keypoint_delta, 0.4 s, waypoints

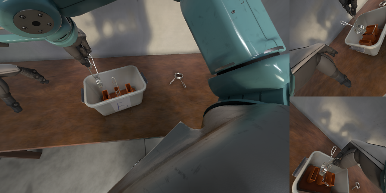R -203 206 296, -5 99 11, -15 -12 98, 0, tips 15 41 124, 17 50 125, 7 43 68. L -376 255 196, 0 100 0, -7 0 -100, 96, tips 15 12 123, 21 -106 124, 4 -106 125. Base. Head -40 54. Camera 491, 0 81 58, 100 0 0

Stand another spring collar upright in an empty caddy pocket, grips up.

R506609497494501492493500501t501504499i500497499m500500500 B500500500
